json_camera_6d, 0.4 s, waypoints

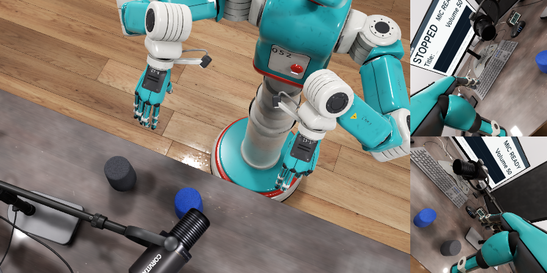R -80 -53 753, 0 40 92, -39 84 -37, 63, tips 10 -8 81, 14 69 82, 3 70 83, -8 70 80, -19 69 68. L 147 55 739, 0 40 92, 39 -84 37, 63, tips 10 8 81, 16 -69 82, 4 -70 83, -7 -26 44, -14 -25 40. Camera 1006, 0 -40 -92
{"right": {"position": [-0.080, -0.053, 0.753], "rotation": [0.920, 0.359, -0.155, -0.391, 0.842, -0.371], "gripper": 0.063, "thumb": [0.010, -0.008, 0.081], "index": [0.014, 0.069, 0.082], "middle": [0.003, 0.070, 0.083], "ring": [-0.008, 0.070, 0.080], "little": [-0.019, 0.069, 0.068]}, "left": {"position": [0.147, 0.055, 0.739], "rotation": [-0.920, -0.359, 0.156, 0.391, -0.842, 0.371], "gripper": 0.063, "thumb": [0.010, 0.008, 0.081], "index": [0.016, -0.069, 0.082], "middle": [0.004, -0.070, 0.083], "ring": [-0.007, -0.026, 0.044], "little": [-0.014, -0.025, 0.040]}}

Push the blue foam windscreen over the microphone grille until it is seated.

{"right": {"position": [-0.083, -0.047, 0.752], "rotation": [0.920, 0.360, -0.154, -0.391, 0.831, -0.396], "gripper": 0.050, "thumb": [0.010, 0.003, 0.082], "index": [0.014, 0.059, 0.083], "middle": [0.003, 0.059, 0.083], "ring": [-0.008, 0.060, 0.080], "little": [-0.019, 0.061, 0.072]}, "left": {"position": [0.140, 0.058, 0.745], "rotation": [-0.917, -0.366, 0.160, 0.399, -0.839, 0.369], "gripper": 0.063, "thumb": [0.010, 0.008, 0.081], "index": [0.015, -0.069, 0.082], "middle": [0.004, -0.070, 0.083], "ring": [-0.007, -0.026, 0.044], "little": [-0.014, -0.025, 0.040]}}
